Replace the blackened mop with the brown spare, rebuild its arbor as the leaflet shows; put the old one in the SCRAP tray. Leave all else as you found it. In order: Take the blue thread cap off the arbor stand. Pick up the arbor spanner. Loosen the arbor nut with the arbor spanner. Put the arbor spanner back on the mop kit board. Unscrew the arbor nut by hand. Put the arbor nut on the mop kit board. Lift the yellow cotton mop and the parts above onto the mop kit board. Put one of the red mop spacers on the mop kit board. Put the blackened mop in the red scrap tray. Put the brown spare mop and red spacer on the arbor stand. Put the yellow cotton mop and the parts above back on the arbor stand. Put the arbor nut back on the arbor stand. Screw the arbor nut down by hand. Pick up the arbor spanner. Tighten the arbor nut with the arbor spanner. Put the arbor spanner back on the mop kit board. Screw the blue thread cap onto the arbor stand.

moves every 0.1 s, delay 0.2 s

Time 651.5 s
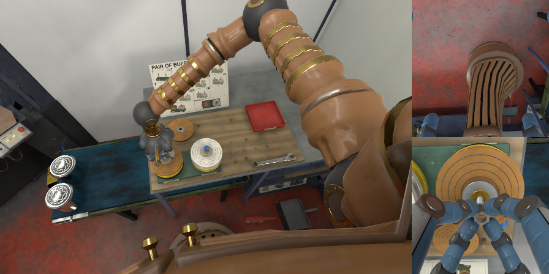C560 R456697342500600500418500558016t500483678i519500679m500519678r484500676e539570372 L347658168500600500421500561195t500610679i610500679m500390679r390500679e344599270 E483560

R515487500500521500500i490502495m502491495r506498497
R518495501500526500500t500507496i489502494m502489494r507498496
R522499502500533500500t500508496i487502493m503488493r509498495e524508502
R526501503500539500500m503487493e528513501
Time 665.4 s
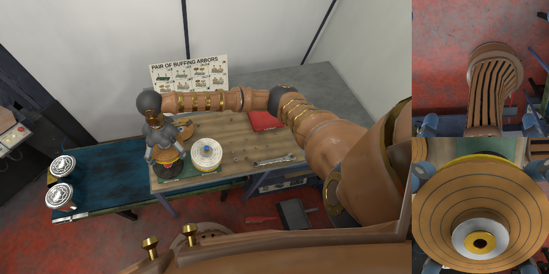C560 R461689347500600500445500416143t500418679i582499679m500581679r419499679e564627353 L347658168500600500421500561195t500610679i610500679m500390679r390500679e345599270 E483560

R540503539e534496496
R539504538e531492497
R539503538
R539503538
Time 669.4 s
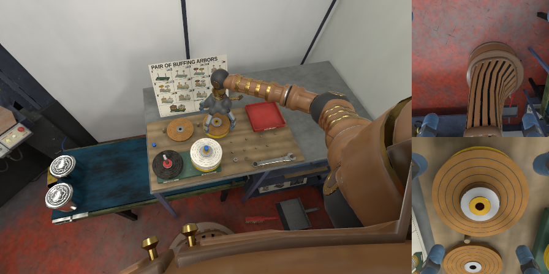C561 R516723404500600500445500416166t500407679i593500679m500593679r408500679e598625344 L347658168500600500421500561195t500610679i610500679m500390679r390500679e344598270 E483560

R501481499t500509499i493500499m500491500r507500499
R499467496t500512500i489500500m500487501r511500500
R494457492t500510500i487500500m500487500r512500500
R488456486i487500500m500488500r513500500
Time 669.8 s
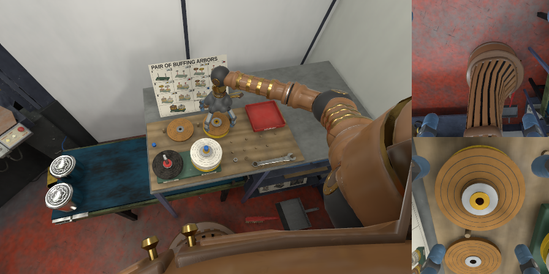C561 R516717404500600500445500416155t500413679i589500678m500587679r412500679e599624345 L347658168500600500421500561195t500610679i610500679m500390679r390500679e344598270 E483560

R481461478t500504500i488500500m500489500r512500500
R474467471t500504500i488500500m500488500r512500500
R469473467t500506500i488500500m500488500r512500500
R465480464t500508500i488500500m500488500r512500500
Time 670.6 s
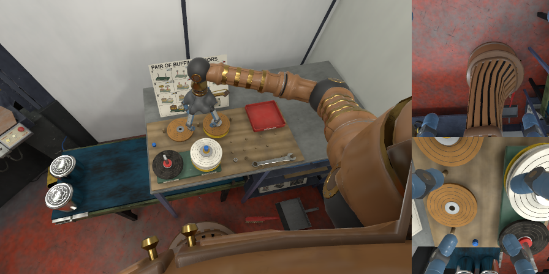C560 R494691381500600501445500417109t500431679i560500679m500559679r440500679e595618351 L347658168500600500421500561195t500610679i610500679m500390679r390500679e344599270 E483560

R464494461t500512500i488500500m500488500r512500500e468510504
R465494462t500512500i488500500m500488500r512500500e466511503
R465494461t500512500i494500500m500494500r505500500
R465495462t500512500i495500500m500494500r505500500
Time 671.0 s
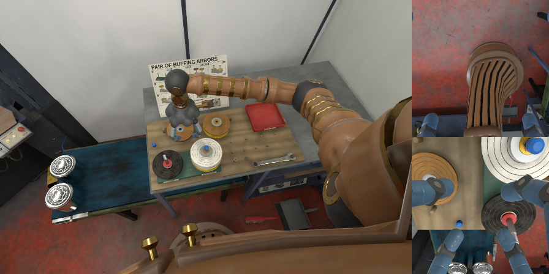C560 R477688364500600500445500416079t500446679i546500679m500545679r454500679e583622353 L347658168500600500421500561195t500610679i610500679m500390679r390500679e344598270 E483560

R466496463t500505500i499500500m500498500r502500500
R472501468t500504498i489500497m501489497r512500497
R479509476t500502500i498500500m500499500r502500500
R488523485t500503500i497500499m500496499r503500499
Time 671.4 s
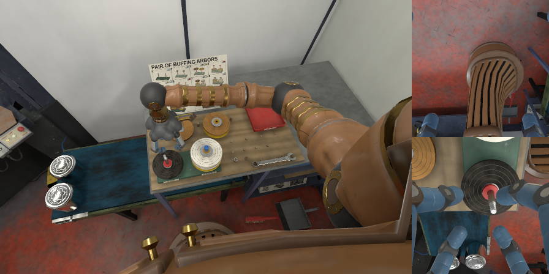C560 R461686348500600500445500416061t500458679i540500679m500538679r460500679e567625355 L347658168500600500421500561195t500610679i610500679m500390679r390500679e344598270 E483560

R494534491t500509498i490500496m500489496r510500496
R499530496t500502501i502500501m500503501r498500501
R501519499t500502499i497500499m500498499r503500499
R501510499t500498502i507500503m500509503r493500503
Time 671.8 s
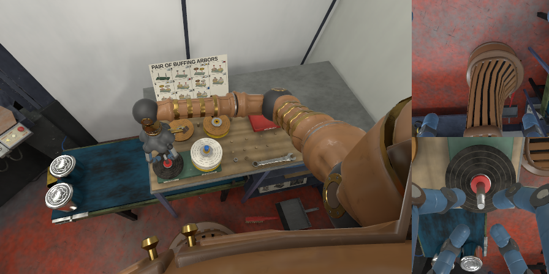C560 R456698342500600500445500416046t500464677i532500676m500530676r469500676e560629352 L347658168500600500421500561195t500610679i610500679m500390679r390500679e344598270 E483560

R501505499
hold
hold
hold
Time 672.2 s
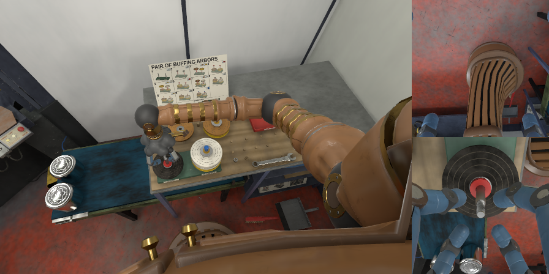C560 R456702342500600500445500416054t500463679i536500678m500537679r464500679e560631350 L347658168500600500421500561195t500610679i610500679m500390679r390500679e344598270 E483560

hold
hold
R502499500
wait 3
R501505499
R501514499
R501526498
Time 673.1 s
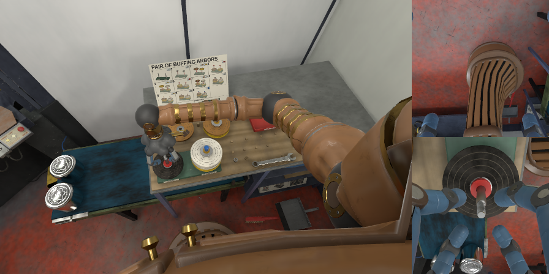C560 R456702342500600500445500416055t500463679i537500679m500538679r463500679e561631350 L347658168500600500421500561195t500610679i610500679m500390679r390500679e344598270 E483560

R501536499
R501537499
R501531499
R502521499
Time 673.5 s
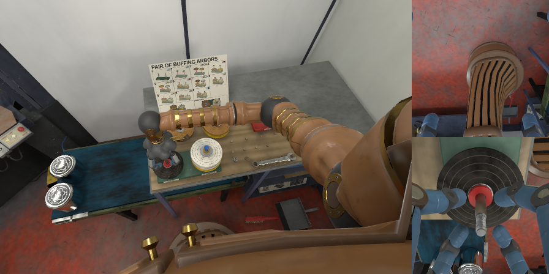C560 R456713342500600500445500416055t500463679i537500679m500538679r463500679e560635348 L347658168500600500421500561195t500610679i610500679m500390679r390500679e344598270 E483560

R502512499
R502505499
R501502499
hold
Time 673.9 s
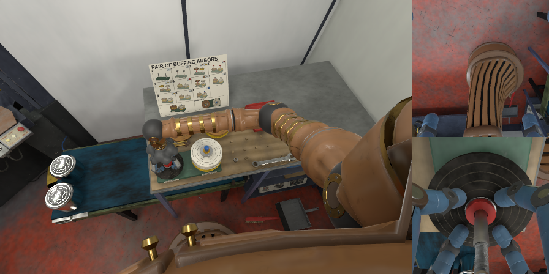C560 R456723342500600500445500416055t500463679i537500679m500538679r463500679e560638345 L347658168500600500421500561195t500610679i610500679m500390679r390500679e344598270 E483560

hold
Rt500506500i495500500m500495500r505500500
hold
Rt500506500i495500500m500494500r506500500
Rt500506500i495500500m500494500r506500500
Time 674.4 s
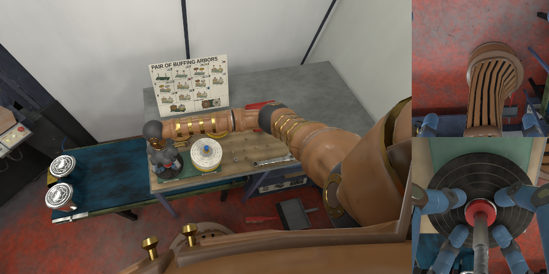C560 R456724342500600500445500416054t500463679i537500679m500537679r464500679e559638345 L347658168500600500421500561195t500610679i610500679m500390679r390500679e344598270 E483560

Rt500506500i495500500m500494500r506500500
Rt500506500i495500500m500494500r506500500
Rt500506500i495500500m500494500r506500500
Rt500502499i498500499m500498499r502500499
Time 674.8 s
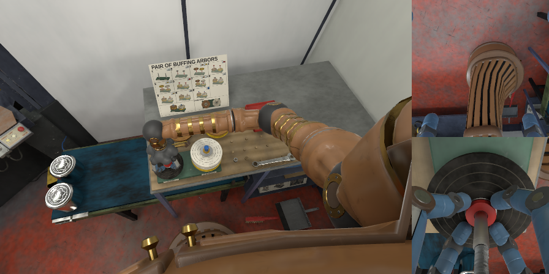C560 R456724342500600500445500416039t500471679i531500679m500530679r471500679e559638345 L347658168500600500421500561195t500610679i610500679m500390679r390500679e344598270 E483560

Rt500505497i494500497m500493497r506500497
Rt500508495i489500494m500489494r510500494
R501497499m500488495r511500495
R501489499m500489495
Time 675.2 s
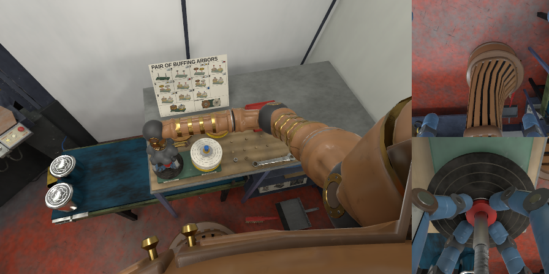C560 R456724342500600500445500416036t500473679i529500679m500529679r473500679e559638345 L347658168500600500421500561195t500610679i610500679m500390679r390500679e344598270 E483560

R501478499
R502467499
R502462499
R501461499
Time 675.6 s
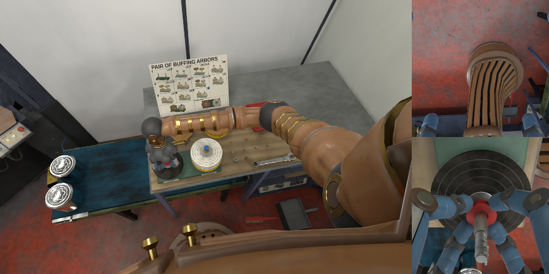C560 R456715342499600500445500416035t500474679i528500679m500528679r474500679e560635347 L347658168500600500421500561195t500610679i610500679m500390679r390500679e344598270 E483560

R501461500
R501461500
R502466504
R503476511
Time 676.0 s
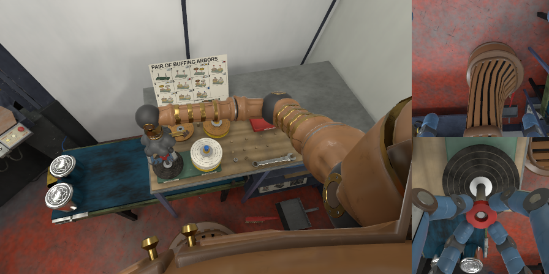C560 R456700342499600500445500416035t500474679i528500679m500528679r474500679e561631350 L347658168500600500421500561195t500610679i610500679m500390679r390500679e344598270 E483560

R506489523
R508502535
R509510544
R510515547
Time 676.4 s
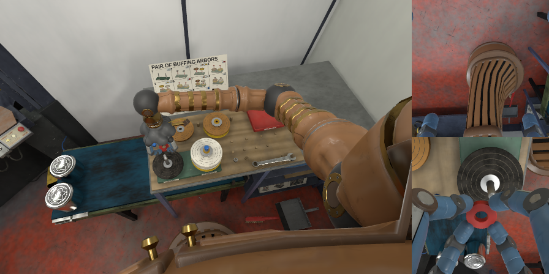C560 R457692350500600500445500416035t500474679i528500679m500528679r474500679e562626354 L347658168500600500421500561195t500610679i610500679m500390679r390500679e344598270 E483560

R510517547
R510519546
R510522544
R509527542
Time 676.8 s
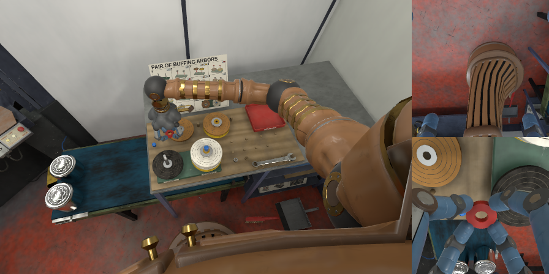C560 R461699371500600499445499416035t500474679i528500679m500528679r474500679e564623355 L347658168500600500421500561195t500610679i610500679m500390679r390500679e344598270 E483560

R509531540
R508534537
R507537531
R506541524
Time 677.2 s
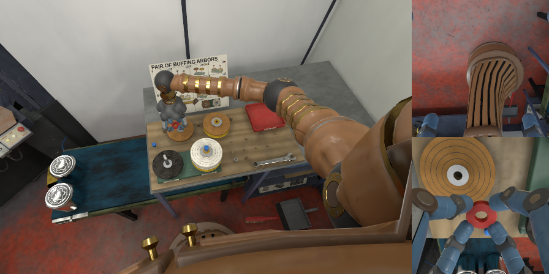C560 R464714392500600499445499416035t500474679i528500679m500528679r474500679e561623356 L347658168500600500421500561195t500610679i610500679m500390679r390500679e344598270 E483560

R504537514
R503525505
R501514500
R501506498
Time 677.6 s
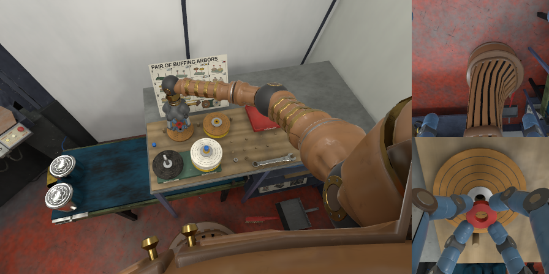C561 R466728399500600499445499416035t500474679i528500679m500528679r474500679e556626354 L347658167500600500421500561195t500610679i610500679m500390679r390500679e344598269 E483560

R502502499i490501496m501489495
hold
R501500499
hold
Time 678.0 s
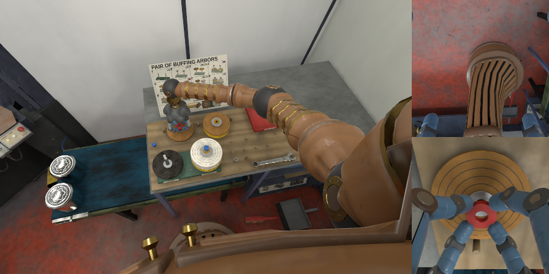C560 R466731399500600500445500416035t500474679i528500679m500528679r474500679e555627353 L347658168500600500421500561195t500610679i610500679m500390679r390500679e344598270 E483560

hold
hold
R501505500
R501511501
R501511500
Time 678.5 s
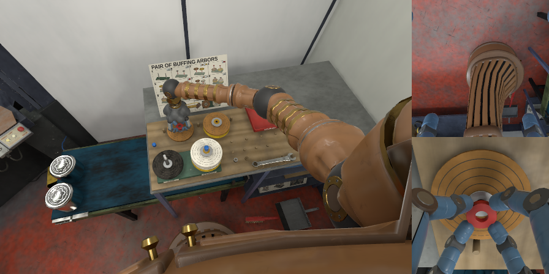C560 R466731399500600500445500416035t500474679i529500679m500528679r474500679e555628353 L347658168500600500421500561195t500610679i610500679m500390679r390500679e344598270 E483560

R502508499
R502504499
R501501499
R501500499
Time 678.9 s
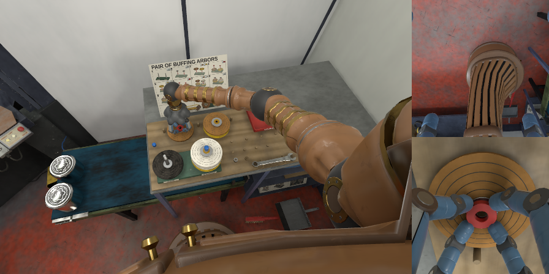C561 R466736399500600500445500416035t500474679i529500679m500528679r474500679e552629352 L347658168500600500421500561195t500610679i610500679m500390679r390500679e344598270 E483560

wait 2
Rt500505498i492501497m500491496r507500497
R502498499t500502499i497500499m500497499r502500499
Rt500499500i501500500m500501500r499500500
R501496500t500499500i501500500m500501500r499500500
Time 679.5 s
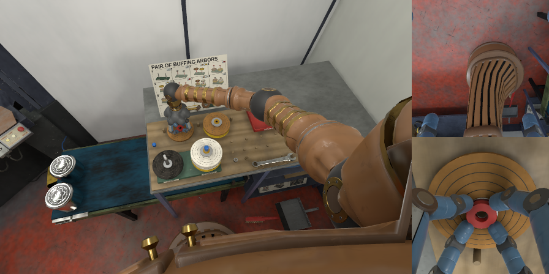C560 R466736399500600500445500416035t500473679i529500679m500528679r474500679e552629352 L347658168500600500421500561195t500610679i610500679m500390679r390500679e344598270 E483560

R501490499t500498500i502500500m500502500r498500500
R501484499t500498500i502500500m500502500r498500500
R501478499t500494500i506500500m500505500r494500500
R501474499t500489500i510500500m500510500r489500500
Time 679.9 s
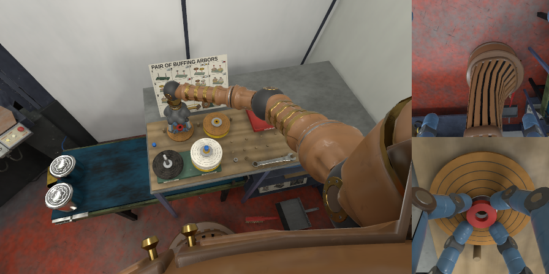C561 R466733399500600500445500416039t500471679i531500679m500530679r472500679e553629352 L347658168500600500421500561195t500610679i610500679m500390679r390500679e344598270 E483560

R501473498t500485500i515500500m500515500r484500500
R501473497t500483500i517500500m500517500r482500500
R501473495t500482500i519500500m500519500r481500500
R500474493t500482500i519500500m500519500r481500500e503495503
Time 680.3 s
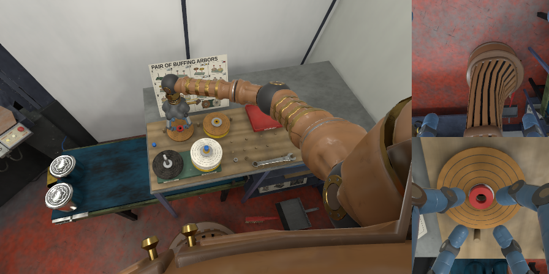C561 R466723399500600500445500416063t500458679i542500679m500541679r460500679e557625355 L347658168500600500421500561195t500610679i610500679m500390679r390500679e344598270 E483560

R500475491t500482500i519500500m500519500r481500500
R500475490t500482500i519500500m500519500r481500500
R500475490t500482500i519500500m500519500r481500500
R499476488t500482499i519500499m500519499r481500499
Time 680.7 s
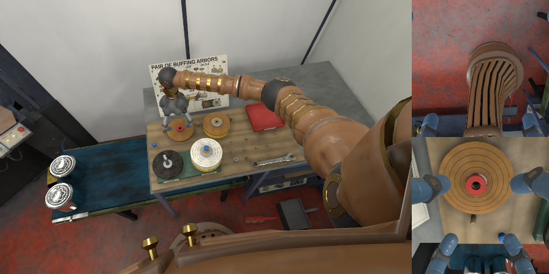C561 R465711396499600500445500416108t500436679i564500679m500564680r438500679e561623356 L347658168500600500421500561195t500610679i610500679m500390679r390500679e344598270 E483560

R498477485t500482499i519500499m500519499r481500499
R498479483t500486499i515500499m500515499r484500499
R498481481t500491500i509500500r489500500
R498483480
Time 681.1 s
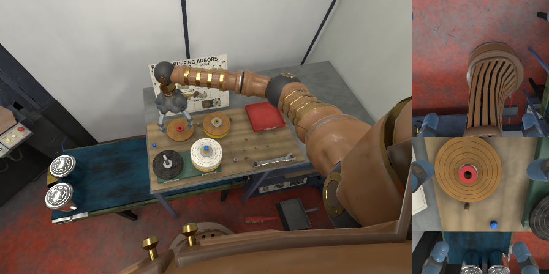C561 R464701390500600501445500416153t500413679i587500679m500586679r415500679e564620358 L347658168500600500421500561195t500610679i610500679m500390679r390500679e344598270 E483560

R498486478
R497488476
R497490475
R497491475
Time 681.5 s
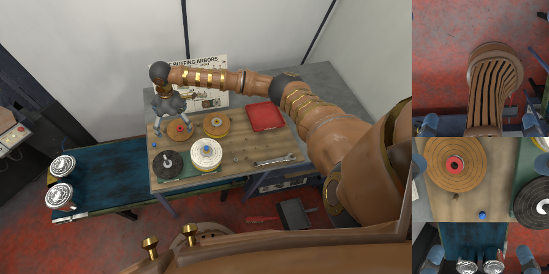C560 R463694381500600500445500416166t500407679i593500679m500592679r407500679e565619358 L347658168500600500421500561195t500610679i610500679m500390679r390500679e344598270 E483560

R497492474
R497493474
R497494474
R497494474
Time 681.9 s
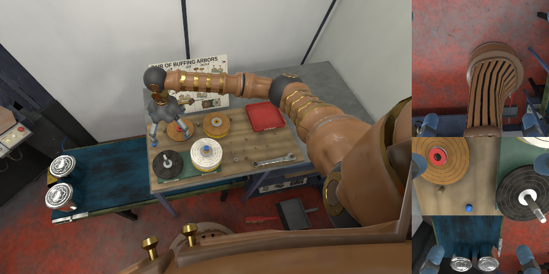C560 R461690370500600501445500416166t500407679i593500679m500592679r407500679e565620358 L347658168500600500421500561195t500610679i610500679m500390679r390500679e344598270 E483560

R497495473
R497495473
R497495474
R497495474
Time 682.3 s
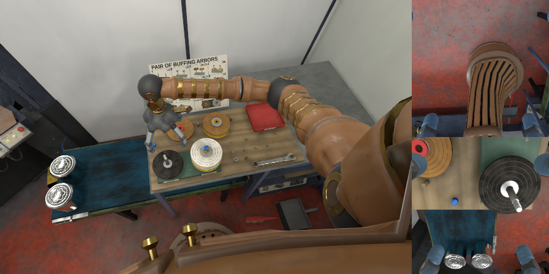C560 R459688359500600500445500416166t500407679i593500679m500592679r407500679e564621357 L347658168500600500421500561195t500610679i610500679m500390679r390500679e344598270 E483560

R497498474
R497502475
R498511480
R499519485
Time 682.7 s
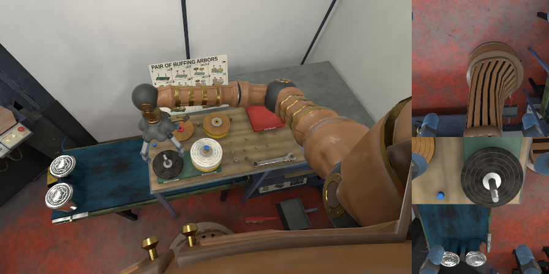C560 R457687348500600500445500416166t500407679i593500679m500592679r407500679e561623356 L347658168500600500421500561195t500610679i610500679m500390679r390500679e344598270 E483560

R500523491
R501524495500501500500
R501520498
R501515500
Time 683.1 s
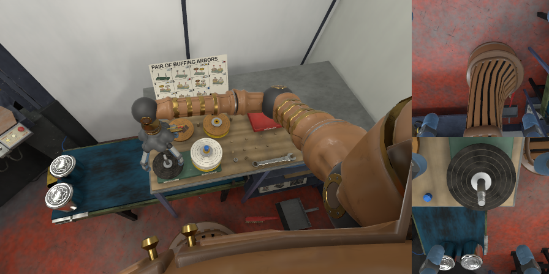C560 R456696342500600500445500416166t500407679i593500679m500592679r407500679e560628353 L347658168500600500421500561195t500610679i610500679m500390679r390500679e344598270 E483560

R501509499
R502504499
hold
hold
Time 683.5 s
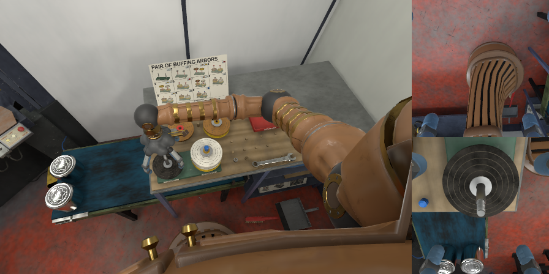C560 R456702342500600500444500417166t500407679i593500679m500592679r407500679e560630351 L347658168500600500421500561195t500610679i610500679m500390679r390500679e344598270 E483560

hold
R501506499
R501515499
R501527499
R502536500
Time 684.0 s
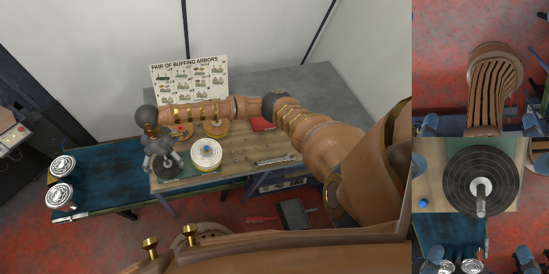C560 R456703342500600500444500417166t500407679i593500679m500592679r407500679e560631351 L347658168500600500421500561195t500610679i610500679m500390679r390500679e344598270 E483560

R502540500
R502538498
R501527499
R501516499
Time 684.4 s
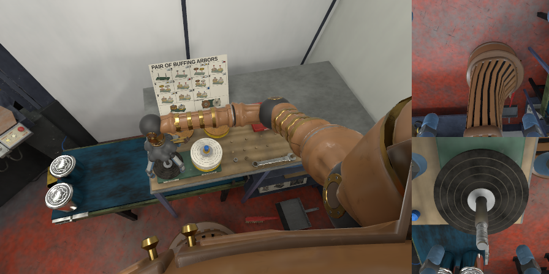C560 R456718342500600500444500417166t500407679i593500679m500592679r407500679e559635347 L347658168500600500421500561195t500610679i610500679m500390679r390500679e344598270 E483560

R501507500
R502502499
R502500499
hold
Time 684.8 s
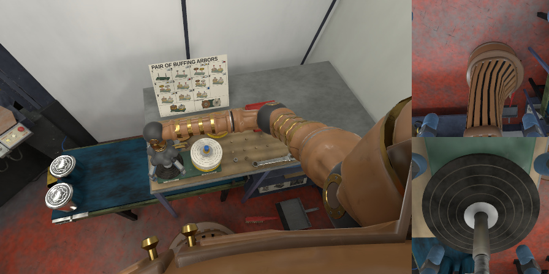C560 R456727342500600500444500417166t500407679i593500679m500592679r407500679e559638345 L347658168500600500421500561195t500610679i610500679m500390679r390500679e344598270 E483560

hold
R501500499t500509500i495500500m500494500r506500500
Rt500515500i489500500m500488500r512500500
R501501500i488500500m500487500r512500500
Rt500507500i488500500m500488500r512500500
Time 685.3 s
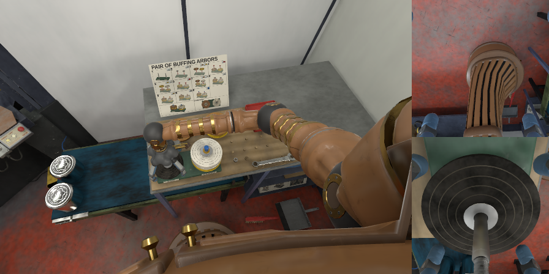C560 R456727342500600500444500417159t500411679i591500679m500590679r409500679e559638345 L347658168500600500421500561195t500610679i610500679m500390679r390500679e344598270 E483560

R501500499t500492500i501500500m500499500r506500500
R501501499t500496501i493500501m500492501r506500501
Rt500508501i480500500m500479500r520501500
R502500499t500521500i465500497m500465497r534501497
R502493500t500522499i462501496m500463496r537501496
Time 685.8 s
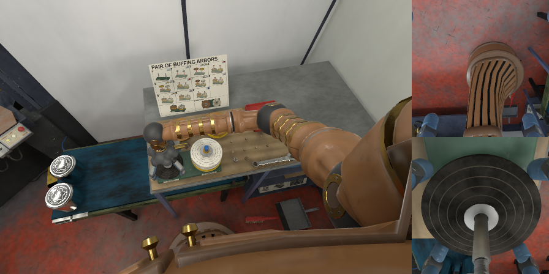C560 R456728342500600500444500417150t500413679i585500679m500583678r419499679e558638345 L347658168500600500421500561195t500610679i610500679m500390679r390500679e344598270 E483560

R502484500i462502496r537501495
R502472500m499464496
R502463500
R501459500
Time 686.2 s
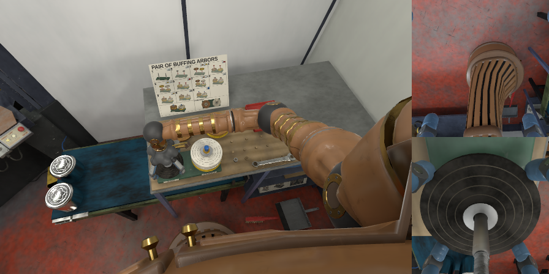C560 R456725342500600500444500417143t500417680i582498679m501580679r420499679e559638345 L347658168500600500421500561195t500610679i610500679m500390679r390500679e344598270 E483560

R501459500
R501459500e498489508
R502460500
R505463501
